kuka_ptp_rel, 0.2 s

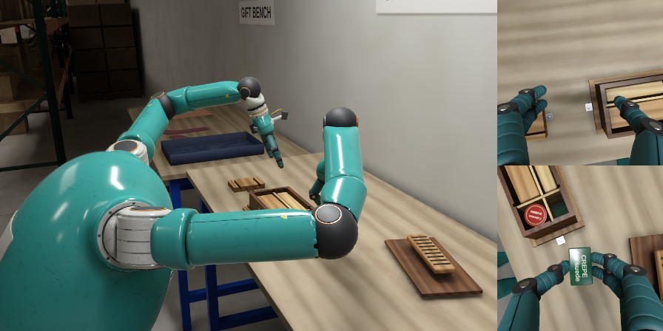R joints 110 55 -48 95 -84 96 -95, 542 -73 130, 10 30 -95, 95 -33 0, 27, tips 0 -22 145, 12 22 146, -12 22 146. L joints 120 95 -72 106 -81 83 -60, 547 328 142, 34 -6 -94, -19 -98 0, 100, tips 0 60 146, 12 -58 147, -12 -58 147. Torso joints 368. Base. Camera 38 -1058 594, 27 91 -31, 95 -30 -4

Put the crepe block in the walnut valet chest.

R: GRIP(12.0)
L: GRIP(100.6)
SET_base({forward 0.0, left 0.0, turn_left 0.20})
